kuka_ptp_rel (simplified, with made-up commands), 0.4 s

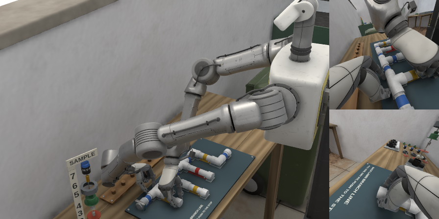R joints 76 6 -125 74 5 10 100, 421 208 31, -36 5 -93, 16 99 0, 16, tips 15 28 134, 17 72 136, 7 48 68, -11 46 60. L joints 67 34 -124 49 -11 64 76, 559 183 32, -40 5 -92, 14 99 0, 16, tips 15 -28 134, 16 -74 136, 7 -46 80, -11 -43 71. Torso joints 923. Base. Camera -135 1336 1245, 40 -75 -52, -89 -45 -4

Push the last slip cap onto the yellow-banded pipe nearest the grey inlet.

R: PTP_REL {A1 0.10, A2 0.02, A3 -0.23, A4 -1.52, A5 0.44, A6 1.62, A7 -0.31}
R: GRIP(1.0)
L: GRIP(16.0)
